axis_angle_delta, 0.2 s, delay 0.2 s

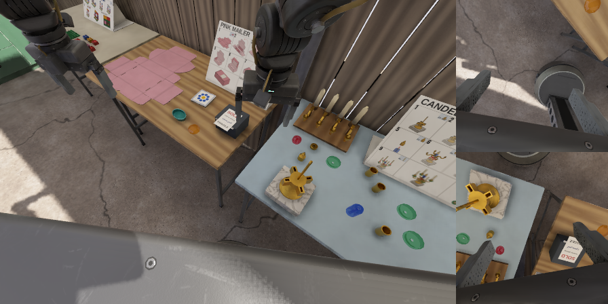R 456 -38 336, 0 0 -100, 0 100 0, 110. L 474 421 364, 0 0 -100, 0 -100 0, 110. Base. Camera 120 9 686, 54 7 -84, 12 -99 0

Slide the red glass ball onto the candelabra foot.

right position: 3.5 -3.9 -5.0; rotation: 0.05 0.22 -0.97 21.4; gripper: 6.8
left position: 0.0 0.0 0.0
base: 0.0 0.0 0.0
